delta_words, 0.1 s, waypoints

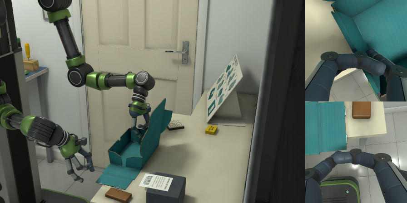R -231 726 1050, 50 85 -18, -33 0 -94, 18, tips 0 -30 145, 12 -21 120, -12 31 146. L -28 733 1373, 26 94 -20, -80 9 -59, 0, tips 0 26 149, 12 21 97, -12 0 139. Base. Camera 1563, 0 39 92, 100 -1 0

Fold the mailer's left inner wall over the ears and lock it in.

R right 3 down 1 away 1 tipaway 0 open 1t500500500i500498491m500501501 L right 0 ccw 1t500488497i500500499m500514490 B500500499
